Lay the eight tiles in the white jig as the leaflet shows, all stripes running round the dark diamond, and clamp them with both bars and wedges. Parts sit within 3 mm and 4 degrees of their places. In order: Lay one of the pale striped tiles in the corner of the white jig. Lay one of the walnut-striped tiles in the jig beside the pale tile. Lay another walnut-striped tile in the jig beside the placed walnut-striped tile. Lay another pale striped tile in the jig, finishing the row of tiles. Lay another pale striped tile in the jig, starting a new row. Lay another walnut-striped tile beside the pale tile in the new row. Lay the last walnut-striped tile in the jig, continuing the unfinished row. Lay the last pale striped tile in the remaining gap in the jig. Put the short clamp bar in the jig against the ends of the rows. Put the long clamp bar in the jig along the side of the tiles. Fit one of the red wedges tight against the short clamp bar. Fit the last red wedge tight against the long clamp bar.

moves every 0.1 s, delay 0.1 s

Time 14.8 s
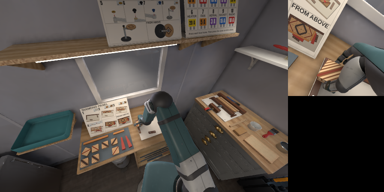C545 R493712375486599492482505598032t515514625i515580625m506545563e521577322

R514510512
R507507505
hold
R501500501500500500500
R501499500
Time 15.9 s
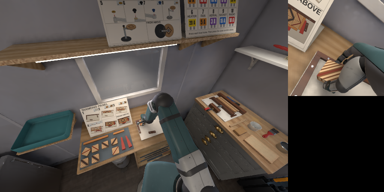C545 R497719379489599492481506598032t515514625i515580625m506545563e522584326

R504511500501497498500
R499507498501493495500
R494503497502488493500
R491501496502487493500
R490500496502488494500
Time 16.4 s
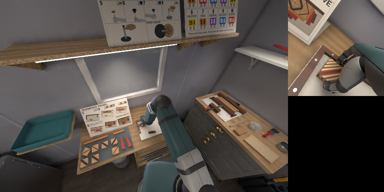C545 R496723378499600494468505595032t515514625i515579625m506545563e521587326

R491500497501492496500
R493500498t500510499i500491499
R496500498500499500500t500503500i500497500
Rt500499500i500501500
Rt500497500i500503500
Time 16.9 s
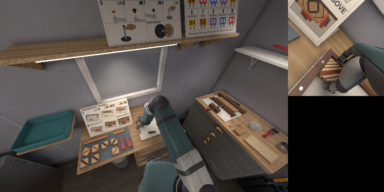C545 R493723377504600495459506591033t515514625i515580625m506545563e519587325

Rt500497500i500503500
hold
Rt500497500i500502500m500499503
R500499500501500501500m500500506
R500499500503500501500m500499507
